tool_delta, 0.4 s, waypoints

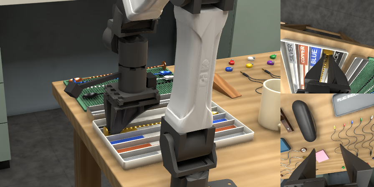R 571 382 1150, 3 100 1, -94 4 -34, 75. L -43 481 850, 0 100 0, -42 0 91, 16. Camera 500, 1 42 91, 100 -3 0

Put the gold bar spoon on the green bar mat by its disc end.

L500500501500500500484
